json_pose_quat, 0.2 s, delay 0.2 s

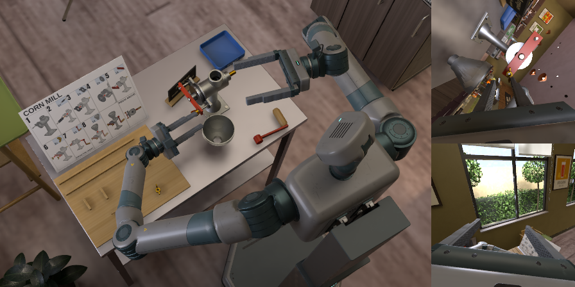R 373 130 681, 28 96 -9, 92 -29 -27, 128. L 554 174 176, 11 -99 0, 70 7 71, 42. Camera -206 607 1920, 34 -23 -91, -50 -86 4
{"right": {"position": [0.373, 0.130, 0.681], "rotation": [0.476, -0.644, -0.359, -0.479], "gripper": 0.128}, "left": {"position": [0.554, 0.174, 0.176], "rotation": [0.665, 0.639, 0.307, -0.235], "gripper": 0.042}}

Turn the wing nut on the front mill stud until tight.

{"right": {"position": [0.374, 0.130, 0.681], "rotation": [0.475, -0.645, -0.359, -0.479]}, "left": {"position": [0.566, 0.175, 0.140], "rotation": [0.666, 0.638, 0.305, -0.236]}}
